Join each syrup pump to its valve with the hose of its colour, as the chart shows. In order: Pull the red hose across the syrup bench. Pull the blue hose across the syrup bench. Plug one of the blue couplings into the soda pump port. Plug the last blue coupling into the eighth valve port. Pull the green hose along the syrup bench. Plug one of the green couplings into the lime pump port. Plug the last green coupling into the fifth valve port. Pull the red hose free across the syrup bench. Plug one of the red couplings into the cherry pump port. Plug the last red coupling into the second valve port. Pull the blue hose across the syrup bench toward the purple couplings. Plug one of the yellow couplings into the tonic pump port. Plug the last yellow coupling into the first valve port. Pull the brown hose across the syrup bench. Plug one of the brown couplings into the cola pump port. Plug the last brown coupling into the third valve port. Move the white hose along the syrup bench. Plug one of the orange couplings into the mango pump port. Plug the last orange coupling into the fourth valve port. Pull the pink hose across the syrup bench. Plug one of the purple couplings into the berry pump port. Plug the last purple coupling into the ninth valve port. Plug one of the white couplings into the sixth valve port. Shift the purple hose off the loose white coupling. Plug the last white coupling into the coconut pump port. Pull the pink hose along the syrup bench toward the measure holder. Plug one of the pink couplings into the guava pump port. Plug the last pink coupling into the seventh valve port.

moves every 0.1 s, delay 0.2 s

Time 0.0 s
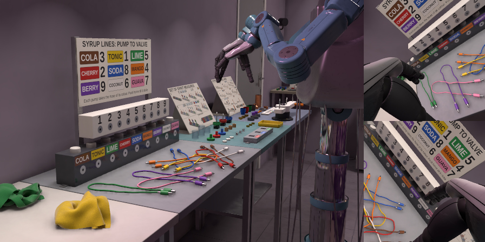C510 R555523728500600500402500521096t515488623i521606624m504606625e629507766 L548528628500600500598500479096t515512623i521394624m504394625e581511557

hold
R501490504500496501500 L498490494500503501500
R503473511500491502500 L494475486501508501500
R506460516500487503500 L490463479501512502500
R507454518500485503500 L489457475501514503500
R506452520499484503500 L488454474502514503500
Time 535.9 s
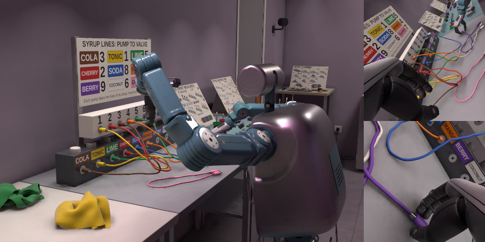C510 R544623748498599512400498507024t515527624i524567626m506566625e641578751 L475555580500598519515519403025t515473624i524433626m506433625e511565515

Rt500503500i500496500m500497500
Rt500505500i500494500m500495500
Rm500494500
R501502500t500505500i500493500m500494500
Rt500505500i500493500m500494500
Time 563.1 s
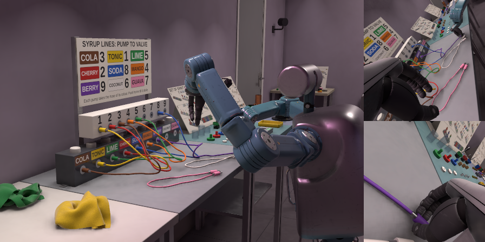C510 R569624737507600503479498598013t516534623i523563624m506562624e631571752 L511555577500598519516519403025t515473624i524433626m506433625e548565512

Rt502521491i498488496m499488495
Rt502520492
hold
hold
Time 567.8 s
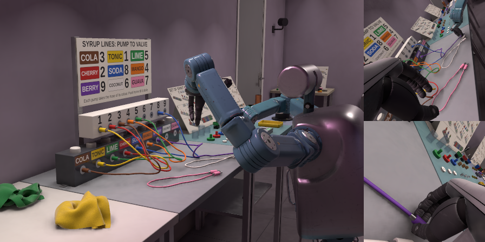C510 R569623737506600503479498598010t515533624i524557625m507557625e631566751 L511555577500598519516519403025t515473624i524433626m506433625e548565512

hold
R499488499501495500500e503492499
R497475498502490500500e508487500
R494470495503483501500e509488499
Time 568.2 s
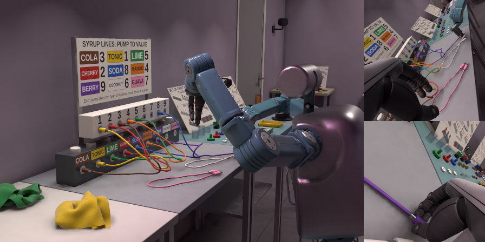C510 R569622737506600504477498597010t515533624i523558625m507557625e632565751 L511555577500598519516519403025t515473624i524433626m506433625e548565512

R491473493503478501500e511491500
R488476491503476502500e512492501
R487479491503476502500
R486481491503475503500
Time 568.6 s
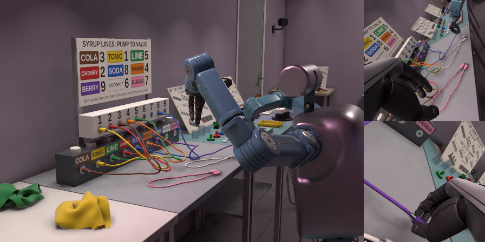C510 R566610734503599510450493586010t515533624i523558625m507557625e636561751 L511555577500598519516519403025t515473624i524433626m506433625e548565512

R486482491503475503500
R486483491503476503500
R485483491503476504500
R485484491502475504500
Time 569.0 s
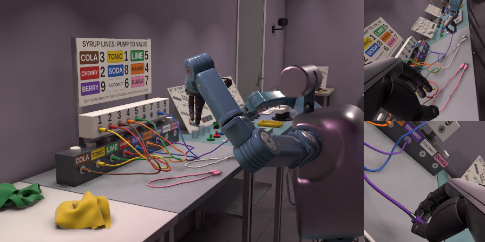C510 R559602730494599514423487562010t515533624i523558625m507557625e640561752 L511555577500598519516519403025t515473624i524433626m506433625e548565512

R486484491501475504500e512500500
R486485491501476504500
R485485491501476505500
R485486492500475505500
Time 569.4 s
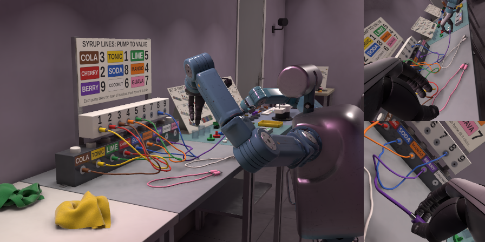C510 R552595726484598513407481530010t516533624i523558626m507557625e645561752 L511555577500598519516519403025t515473624i524433626m506433625e548565512

R486486492500476504500
R487487492500478504500
R488489493500481503500
R493494496500489502500t502527489i498486494
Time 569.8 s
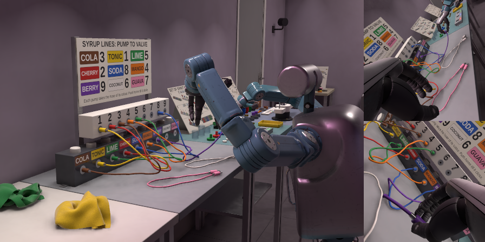C510 R546589722475597506403475496010t516533624i523558626m507557625e646562753 L511555577500598519516519403025t515473624i524433626m506433625e548565512

hold
hold
hold
B501500500
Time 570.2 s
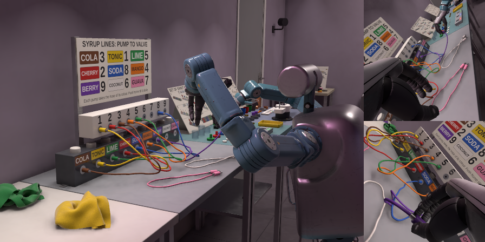C510 R544588721472596504405473487010t516533624i524557625m507557625e645563753 L511555577500598519516519403025t515473624i524433626m506433625e548565512

B507497500
B516490500
B527483501
B537478501
B545473501
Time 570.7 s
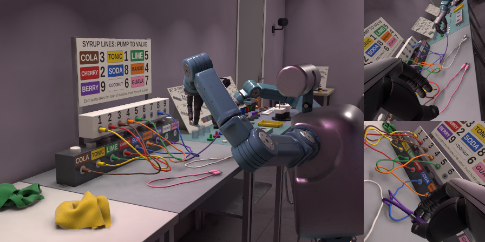C510 R541587725472596504405473487010t515533624i524557625m507557625e641563759 L509555581500598520516519403025t515473624i524433626m506433625e544565518

B550470501
B552469501
B552469501
B549470501
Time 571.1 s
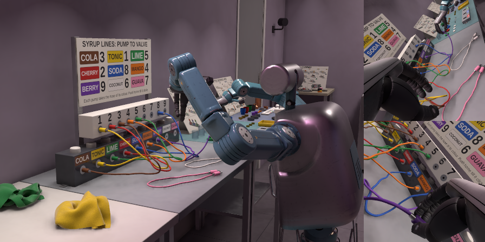C510 R528588746472596504405473487010t515533624i524557625m507557625e627563780 L496555601500598519516519403025t515473624i524433626m506433625e531565539

B544473500
B536478500
B527484501
B517490501
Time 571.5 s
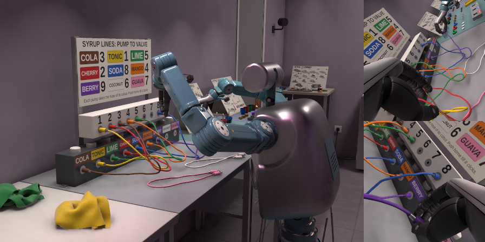C510 R515588767473596503405473487010t515533624i524557625m507557625e615563800 L482555622500598519516519403025t515473624i524433626m506433625e519565559

hold
hold
hold
hold
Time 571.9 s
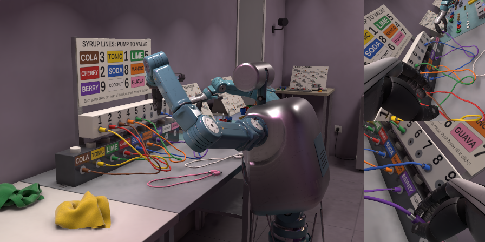C510 R510588772473596503405473486010t515533624i524557625m507557625e612563804 L479555628500598519516519403025t515473624i524433626m506433625e516565563

hold
hold
hold
R496496497500493501500
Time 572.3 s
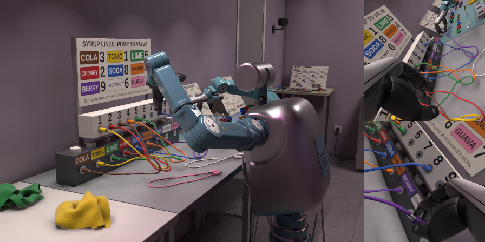C510 R511588772472596504405473486010t515533624i524557625m507557625e612563804 L479555627500598519516519403025t515473624i524433626m506433625e516565563

R491492495499485502500
R487489493499480503500
R485487492498478504500
R484487491498477504500
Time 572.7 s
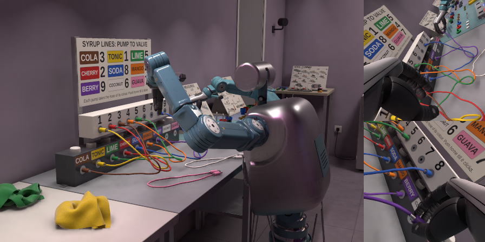C510 R508586770471596499408471473010t515533624i524557625m507557625e609563804 L479555627500598519516519403025t515473624i524433626m506433625e516565563

R484487492498476504500
R483488492498476504500
R482488491497476503500
R482489492497476503500
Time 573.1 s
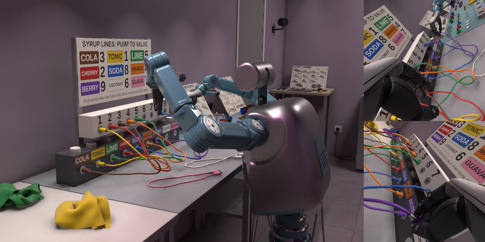C510 R501580766468594485424466445010t515533624i524557625m507557625e598565803 L479555627500598519516519403025t515473624i524433626m506433625e516565563

R481490494497477503500e459501486
R481493498497479502500e458498482
R482494500498483502500
R489497501499490501500
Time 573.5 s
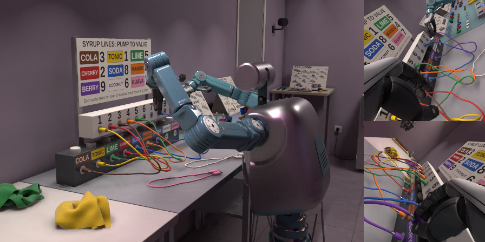C510 R494575762472591470449460424010t515533624i524557625m507557625e581566797 L479555627500598519516519403025t515473624i524433626m506433625e516565563

hold
R500500501500500500500
hold
hold
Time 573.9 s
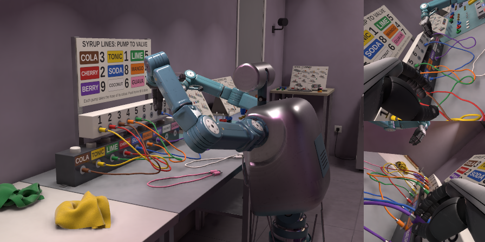C510 R490574762475590465459458419010t515533624i524557625m507557625e574566793 L479555627500598519516519403025t515473624i524433626m506433625e516565563

hold
hold
R501500500t503528488m498487494
hold
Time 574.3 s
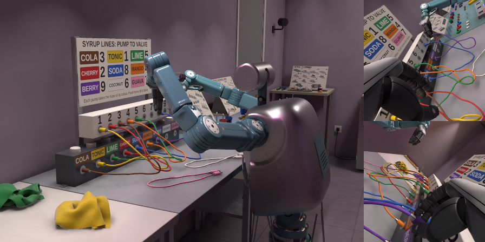C510 R490574762475590465459458419010t515533624i524557625m507557625e574566793 L479555627500598519516519403025t515473624i524433626m506433625e516565563

hold
hold
hold
hold
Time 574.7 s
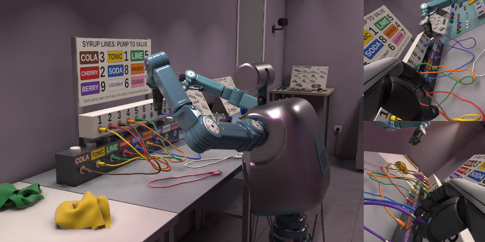C510 R490574762475590466459458419010t515533624i524557625m506558625e575566793 L479555627500598519516519403025t515473624i524433626m506433625e516565563

hold
hold
hold
hold
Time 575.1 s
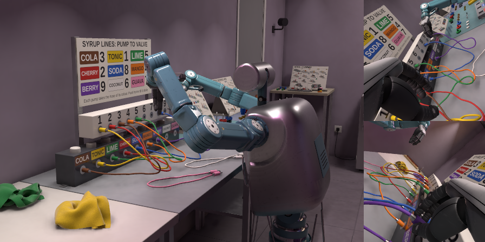C510 R490574762475590466459458419010t515533624i524557625m506558626e575566793 L479555627500598519516519403025t515473624i524433626m506433625e516565563

hold
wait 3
R498506506
R496512511499501499500
R494510511
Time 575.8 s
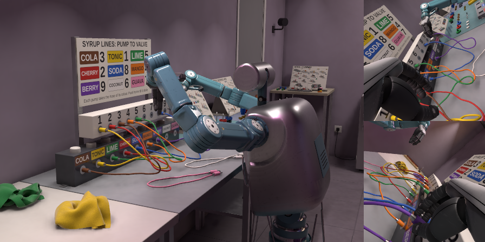C510 R490575763475590466459458419010t515533624i524557625m506558626e574566793 L479555627500598519516519403025t515473624i524433626m506433625e516565563

R493504508
R493501504
R494500503
R496500502
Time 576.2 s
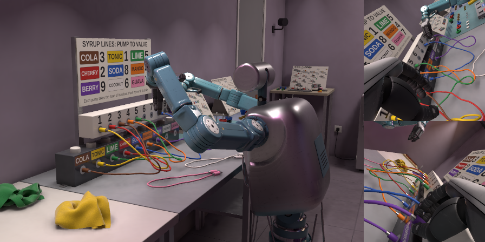C510 R487578767475590465458457420010t515533624i524557625m506558626e571567791 L479555627500598519516519403025t515473624i524433626m506433625e516565563

R497500502
R498500501
hold
hold
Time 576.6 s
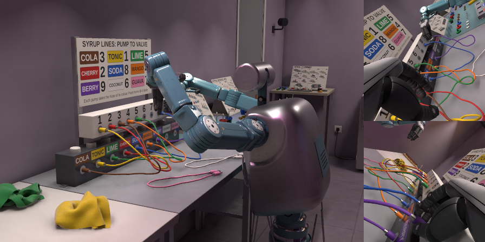C510 R486578768475590465458457420010t515533624i524557625m506558626e570567790 L479555627500598519516519403025t515473624i524433626m506433625e516565563

R498500501
R497500502501500500500
R496500503t505528489i496485494
R496501504
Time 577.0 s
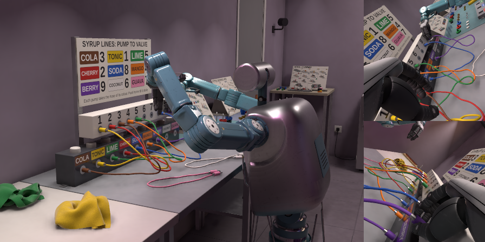C510 R486578768475591465458458420010t515533624i524557625m506558626e569567789 L479555627500598519516519403025t515473624i524433626m506433625e516565563

R495501504500501501500
R495502504
R495502505
R494502506t502526489
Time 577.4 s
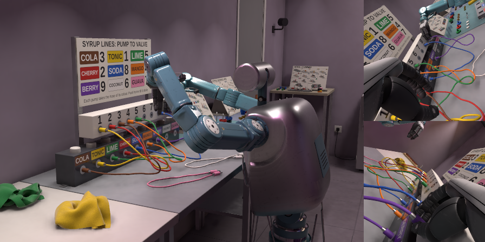C510 R484578768475590465459458419010t516534624i523559626m506558626e567567788 L479555627500598519516519403025t515473624i524433626m506433625e516565563

hold
hold
hold
R496502506500500499500t499526489
